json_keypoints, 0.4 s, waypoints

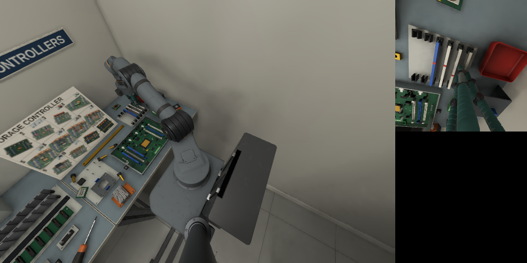R 667 -241 34, -1 1 -100, 87 -49 -1, 15. Base. Camera -27 110 751, 25 -44 -86, -87 -49 0
{"arm": {"points": [668.1, -242.1, 154.1, 651.9, -232.3, 34.3, 682.3, -249.5, 33.9]}, "base": [0.0, 0.0, 0.000]}

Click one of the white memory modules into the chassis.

{"arm": {"points": [668.0, -242.2, 154.1, 654.8, -234.2, 34.2, 679.2, -248.0, 33.9]}, "base": [0.0, -0.1, 0.000]}
